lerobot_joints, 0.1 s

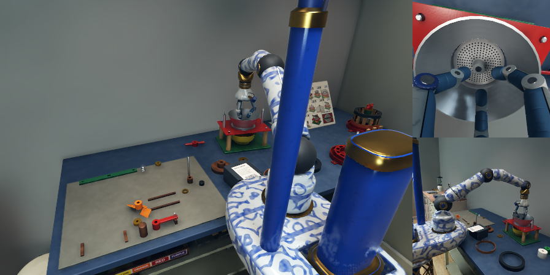R joints 16 50 -1 57 0 72 -76, 639 -173 173, 0 -1 -100, 50 86 -1, 34, tips 0 -25 146, 21 13 146, -22 13 147. Torso joints 591. Base. Camera -413 479 686, 82 -34 -47, -39 -92 0
{"j1.pos": 16.1, "j2.pos": 50.3, "j3.pos": -0.5, "j4.pos": 57.2, "j5.pos": -0.3, "j6.pos": 72.0, "j7.pos": -76.1, "grip.pos": 24, "thumb_x.pos": 0.0, "thumb_y.pos": -25.2, "thumb_z.pos": 146.4, "index_x.pos": 21.4, "index_y.pos": 12.5, "index_z.pos": 146.3, "middle_x.pos": -22.0, "middle_y.pos": 12.8, "middle_z.pos": 146.7, "t1.pos": 590.9, "forward.pos": 0.0, "left.pos": 0.0, "turn_left.pos": 0.0}

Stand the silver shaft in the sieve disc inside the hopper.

{"j1.pos": 13.7, "j2.pos": 43.8, "j3.pos": -0.3, "j4.pos": 63.2, "j5.pos": -0.5, "j6.pos": 72.7, "j7.pos": -73.6, "grip.pos": 24, "thumb_x.pos": 0.0, "thumb_y.pos": -25.1, "thumb_z.pos": 146.4, "index_x.pos": 21.7, "index_y.pos": 12.1, "index_z.pos": 145.9, "middle_x.pos": -22.5, "middle_y.pos": 13.1, "middle_z.pos": 146.1, "t1.pos": 590.8, "forward.pos": 0.0, "left.pos": 0.2, "turn_left.pos": 0.0}
